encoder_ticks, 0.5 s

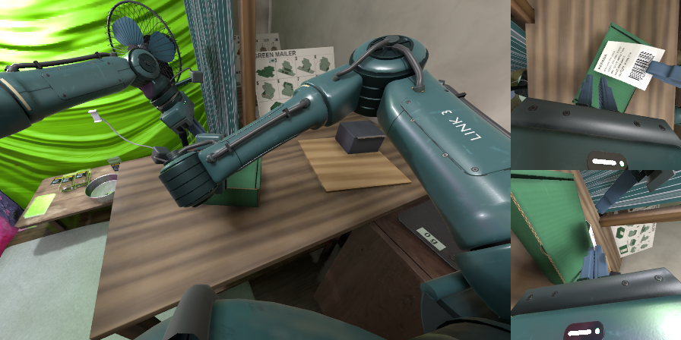R joints 106 10 -108 114 45 -104 31, 492 -40 153, 84 -28 -47, 45 -14 88, 0. L joints 101 13 -103 55 129 -71 -58, 588 -2 148, -2 -49 -87, -100 6 -1, 12. Torso joints 341. Base. Head -14 41. Camera 111 -21 436, 73 -19 -66, -25 -97 0
3249,2160,814,3346,2565,870,2406,0,3202,2197,881,2673,3518,1241,1392,12,341,0,0,2048,1884,2518

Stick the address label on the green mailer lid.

3189,2129,771,3349,2517,851,2464,0,3186,2174,880,2693,3500,1278,1425,12,341,0,0,2048,1885,2518
